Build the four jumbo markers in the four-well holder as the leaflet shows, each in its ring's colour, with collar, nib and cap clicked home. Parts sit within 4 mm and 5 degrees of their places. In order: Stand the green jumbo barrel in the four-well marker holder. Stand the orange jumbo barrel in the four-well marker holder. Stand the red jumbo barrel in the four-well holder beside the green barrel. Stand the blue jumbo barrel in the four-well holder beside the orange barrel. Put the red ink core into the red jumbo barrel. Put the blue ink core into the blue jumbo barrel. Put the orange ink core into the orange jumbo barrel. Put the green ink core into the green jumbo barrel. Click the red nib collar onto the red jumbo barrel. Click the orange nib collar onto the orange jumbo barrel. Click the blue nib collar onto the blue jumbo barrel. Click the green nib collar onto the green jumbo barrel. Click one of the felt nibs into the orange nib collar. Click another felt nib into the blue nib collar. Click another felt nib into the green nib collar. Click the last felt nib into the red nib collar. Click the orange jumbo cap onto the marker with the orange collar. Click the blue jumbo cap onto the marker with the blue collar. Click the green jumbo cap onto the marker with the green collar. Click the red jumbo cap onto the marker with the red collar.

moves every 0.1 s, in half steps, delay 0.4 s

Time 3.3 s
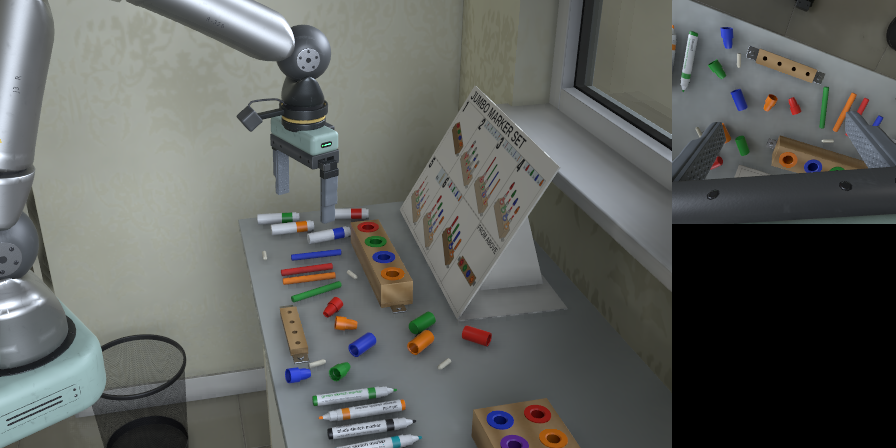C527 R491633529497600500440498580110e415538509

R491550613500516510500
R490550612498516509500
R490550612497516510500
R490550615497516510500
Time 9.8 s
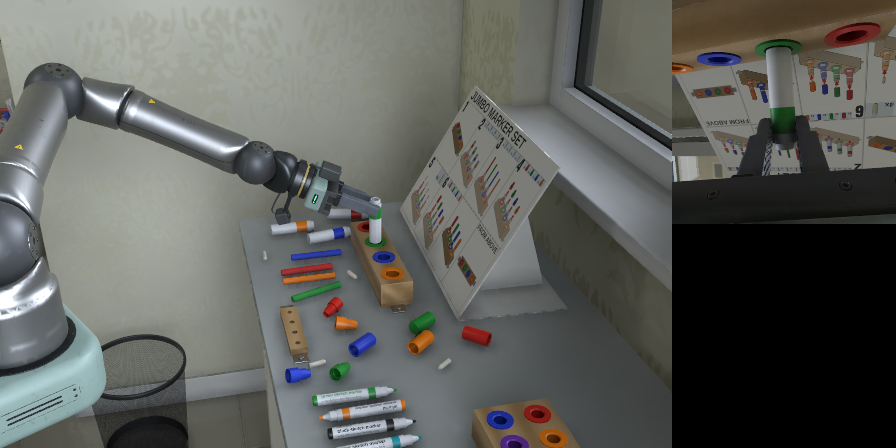C527 R521661583592538496504500600020e383605586

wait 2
R500506500
R500512500
R500522500
R500530500
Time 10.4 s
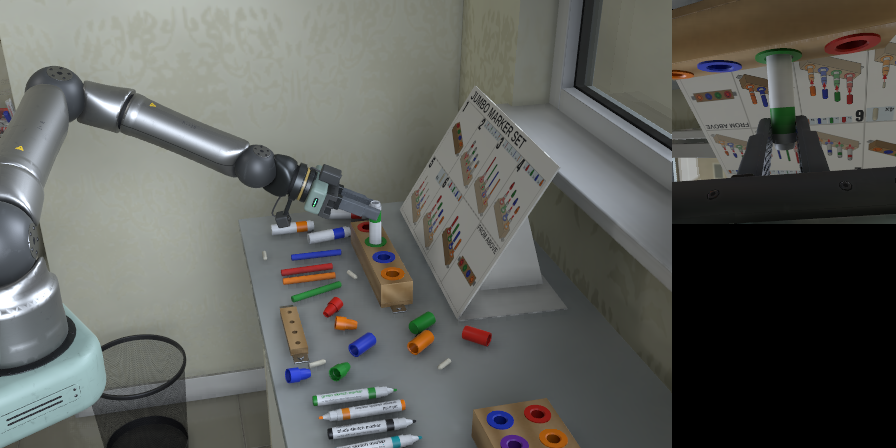C527 R521663583592538496504500600020e383606586

R500530500
R500524500
R500516500
R499510502
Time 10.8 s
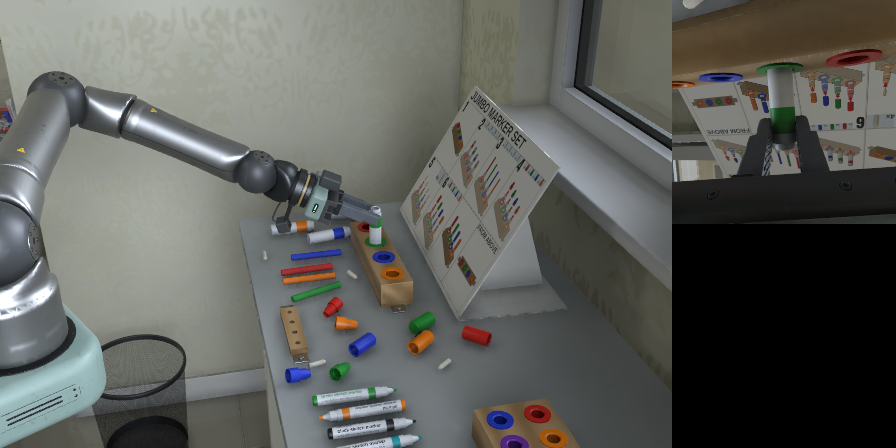C527 R521666583592538496505500600020e383609587

hold
hold
R500500500500500500500
hold
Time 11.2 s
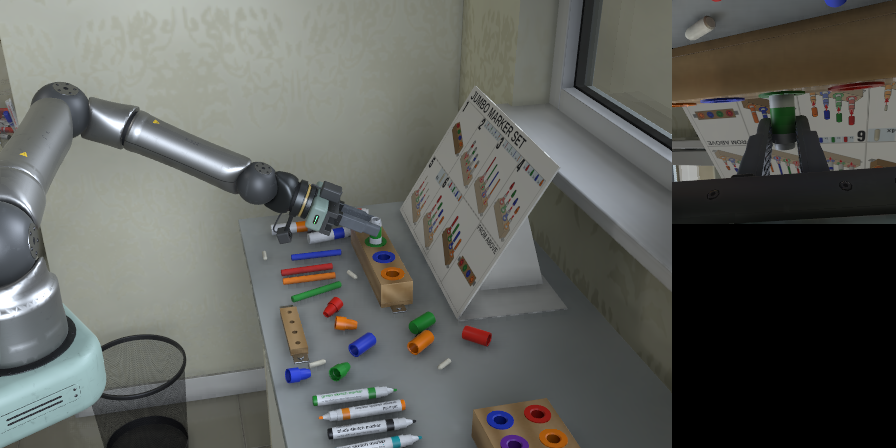C527 R521671583592538496504500600020e384614588

hold
hold
R500500500500500500515
hold
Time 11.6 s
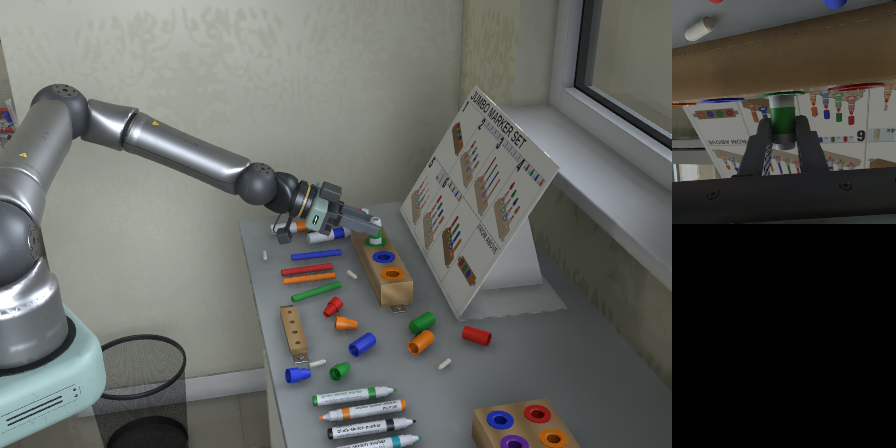C527 R521671583593537496505500600020e383614588

hold
hold
hold
hold
R494496501500500503500
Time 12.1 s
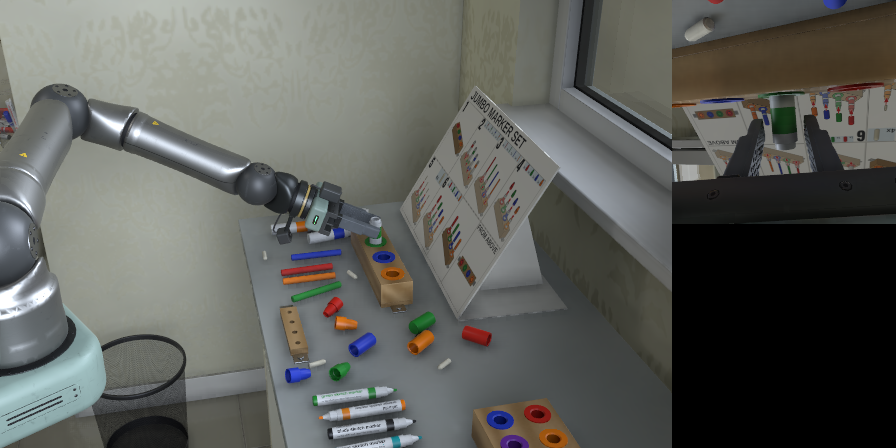C527 R521671583593538496505500600035e383614588

R488492503499500507500
R478492511496500525500
R471494520492500542500
R465496531490500554500
R457502545491498562500
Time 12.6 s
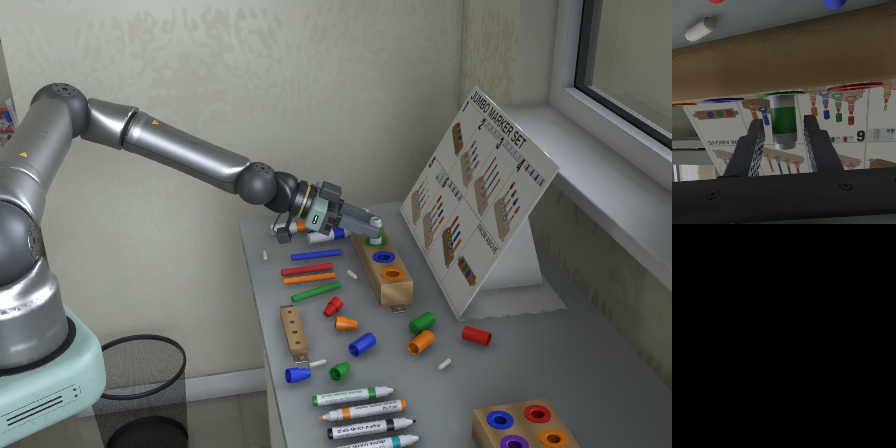C527 R521671583592538496505500600035e383613588

R451506555492496571500e622388405
R445512566492494573500
R440520575494492577500
R439524576496490579500
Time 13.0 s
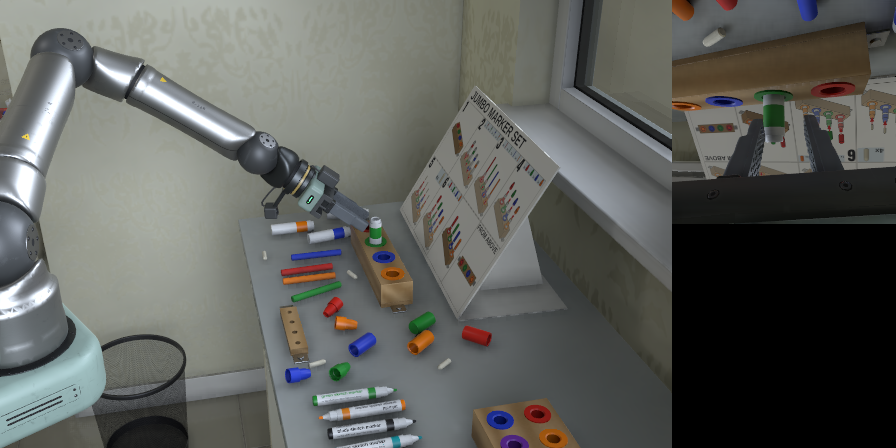C527 R515670588578562493504507600035e394584578

R444528570499490578500
R447532563502490578500
R456532549504492572500
R464530535504494559500
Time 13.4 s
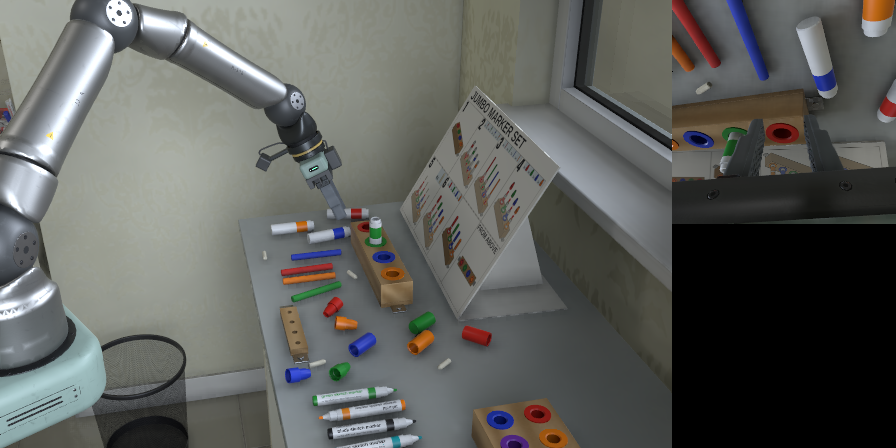C527 R504671600542590491496512599035e419570562

R475526521503496541500
R487518510502498520500
R493510502
hold
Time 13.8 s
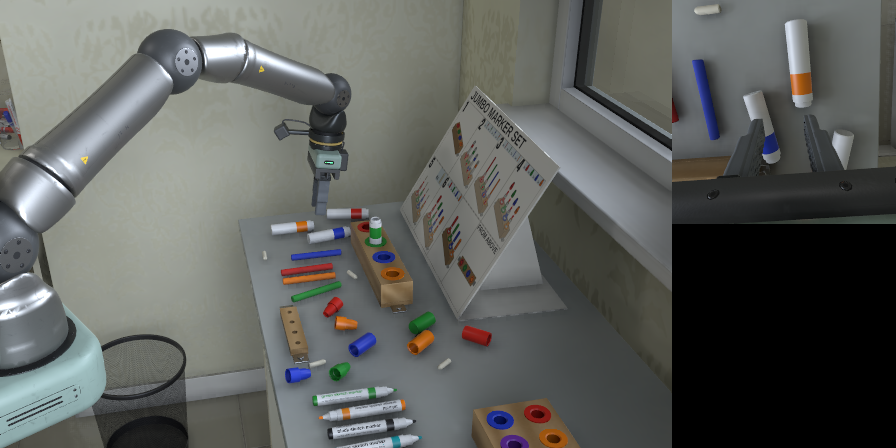C527 R492677615481598491481505598035e442588562

hold
R500502500
hold
hold
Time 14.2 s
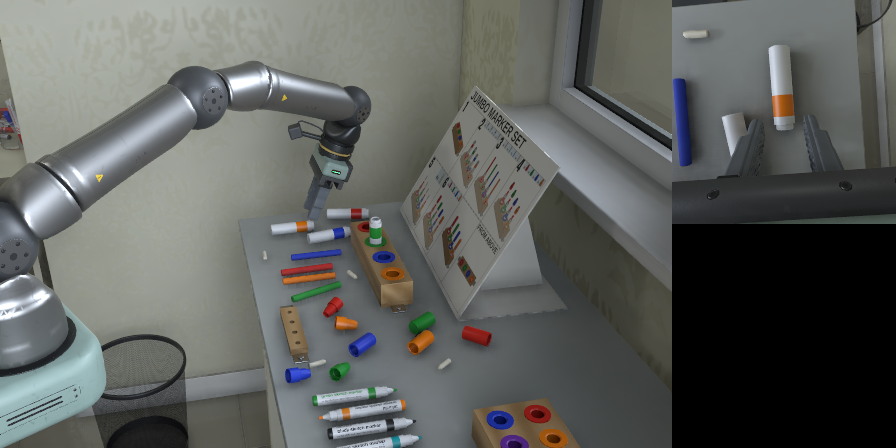C527 R488681618463593492478500598035e448600562

R496512499
R491522498
R488526498500502500500
R491526498
R494520498
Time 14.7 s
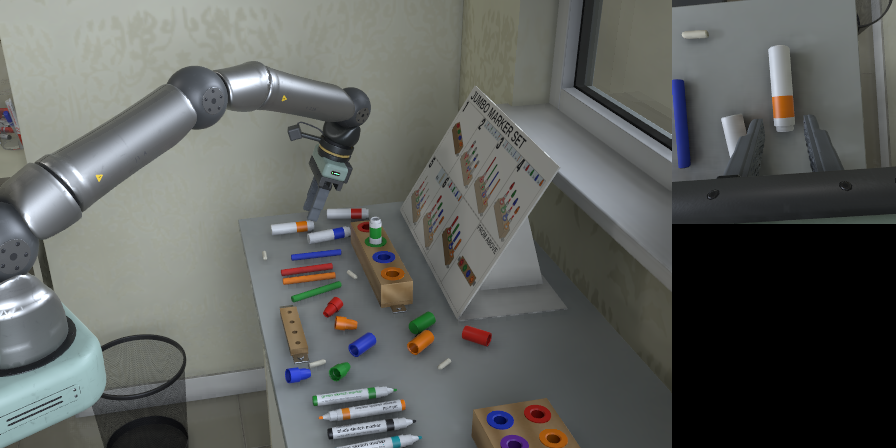C527 R488681618463593492479500598035e448600562

R494514498
R497508500
R499506502
hold
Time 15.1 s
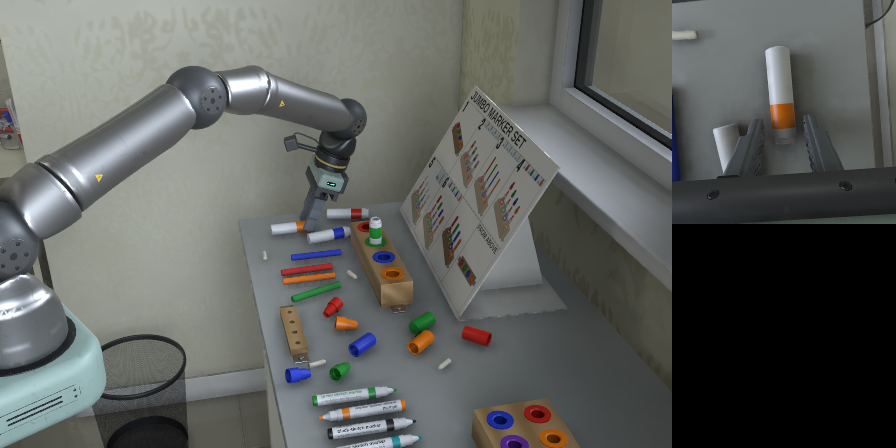C527 R486687618463593492479500598035e448600562

hold
R500500500500500500465
hold
hold
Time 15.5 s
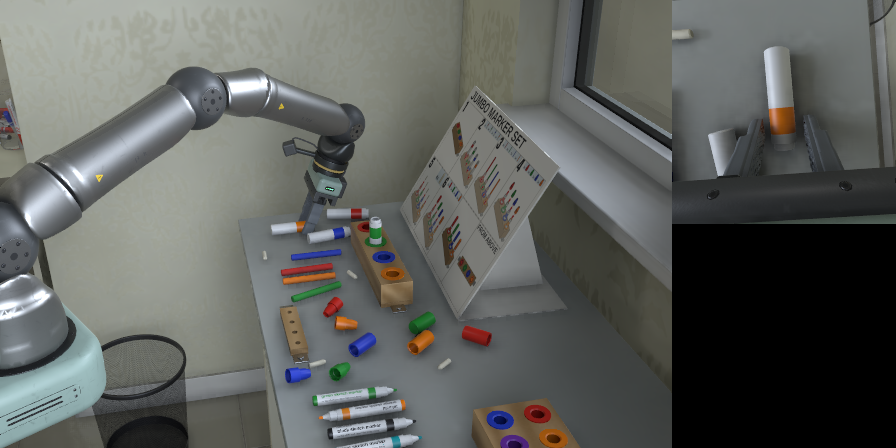C527 R485689618463593492479500598035e447601563

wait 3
R501492498
R502484494497500497500
R511472483488506486500
R520460472481512472500
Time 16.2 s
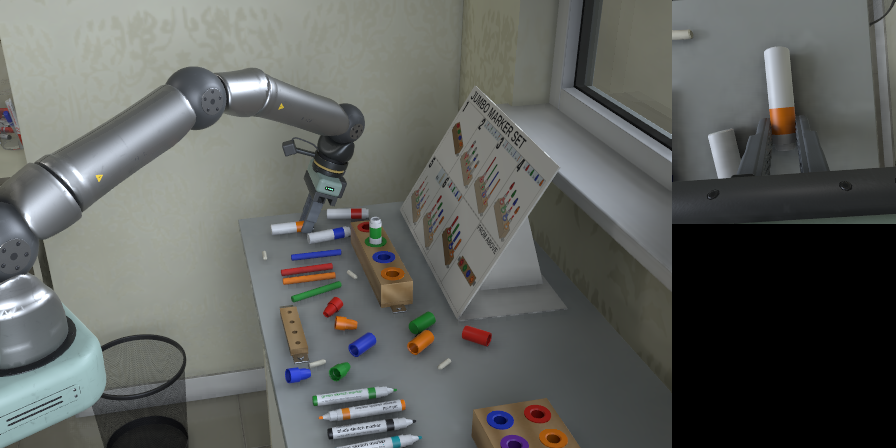C527 R485689618463593492479500598020e447601563

R530452453475516457500
R543452434471520446500
R554448420472524442500
R563448409473524440500
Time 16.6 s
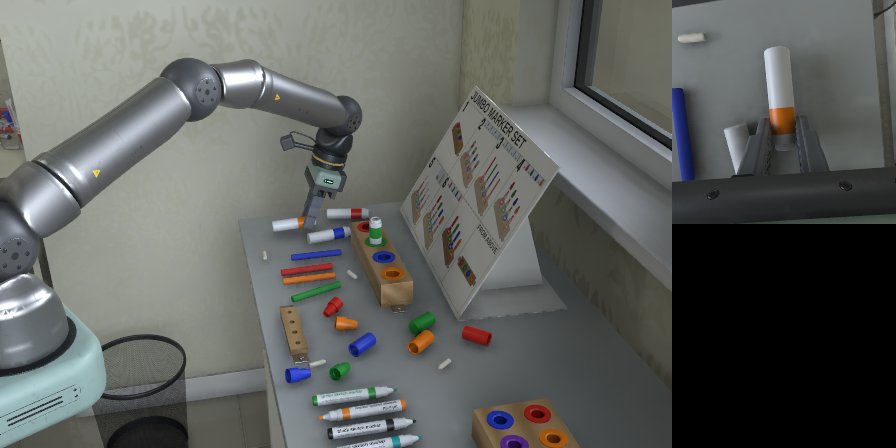C527 R487684615470595488483507598020e446597563

R565452403478520441500
R563456402482518442500
R564458400488518442500
R566462402490516438500
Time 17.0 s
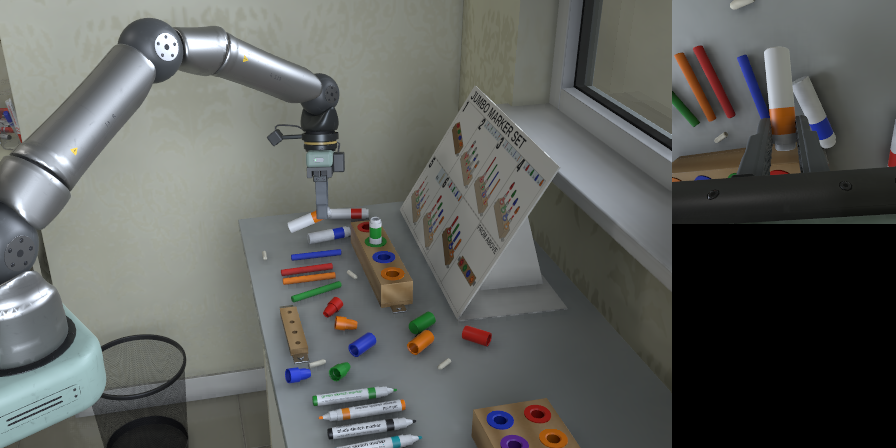C527 R497673600505595471507529595020e432582564

R565466403491514434500e433522542
R562472406494512431500e430554559
R555478419497510431500e429588569
R547486432500506433500e434622573
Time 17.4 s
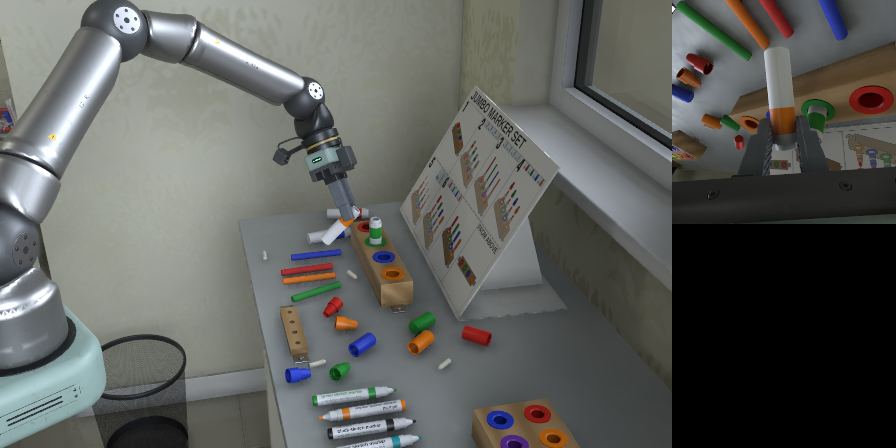C527 R511664578540581457534530589020e419574566

R531494455500502452500e456612555
R518502474501500473500
R508508486
R503510497500500497500
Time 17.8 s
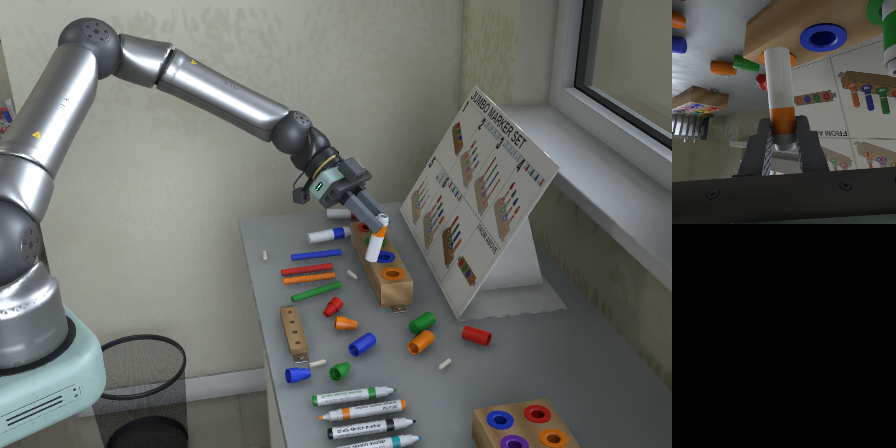C527 R524658558570551450553510584020e405584577

hold
R500502500
hold
hold
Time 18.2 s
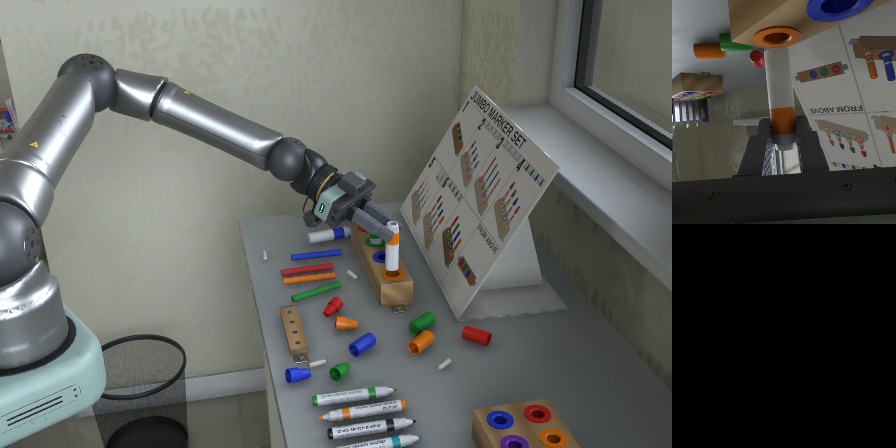C527 R527659553578538450554500584020e399600584

R500504500
R498508499501502498500
R498512499
R499514502
R500518500
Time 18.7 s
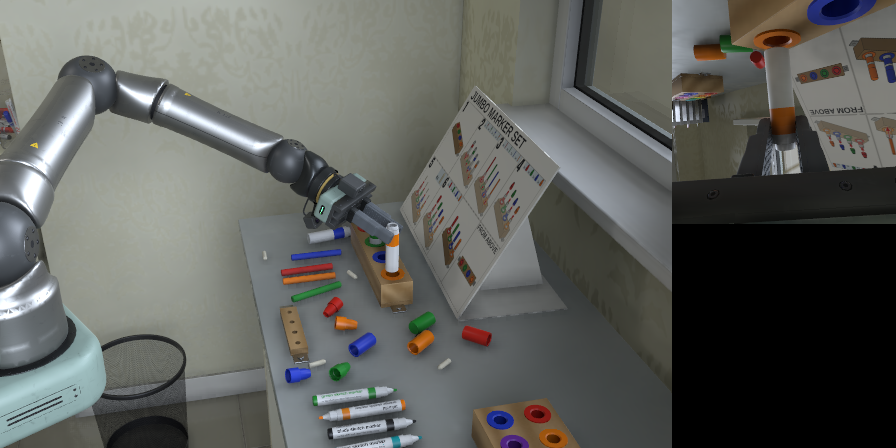C527 R528659553578538450554500584020e399601585

R500522500
R500528500
R500530500
R500528500
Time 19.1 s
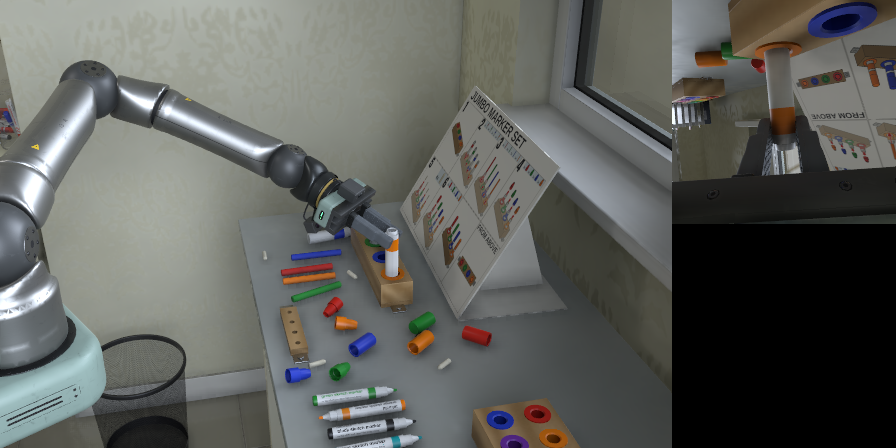C527 R527662553578537449555499583020e399604585

R498524499
R500516500
R500510500
hold
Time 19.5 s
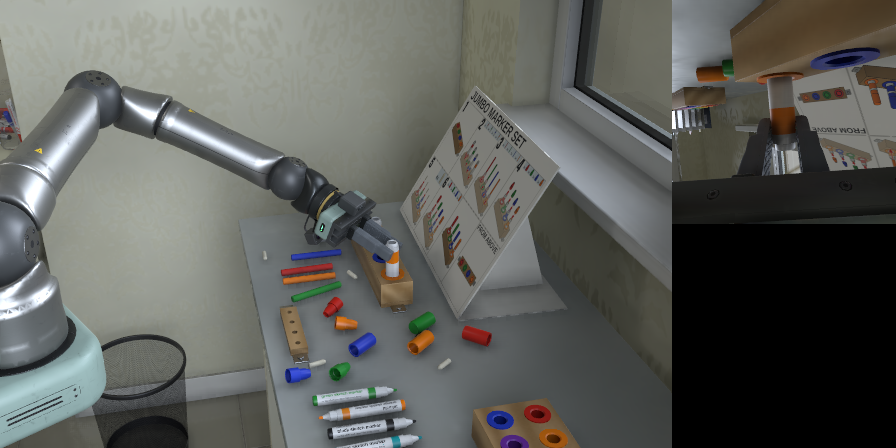C527 R527668553578538449555499583020e399608586

hold
R497502500500500500515
hold
R500502500
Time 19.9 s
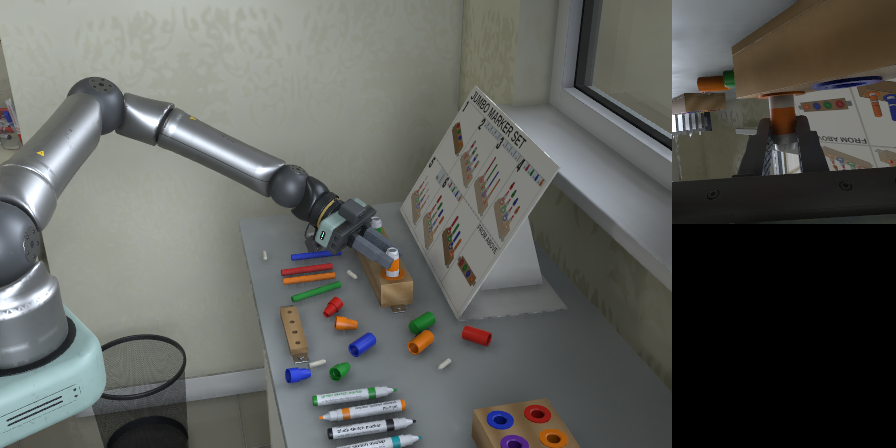C527 R527671553578538449555499583020e400611587

hold
hold
hold
hold
hold
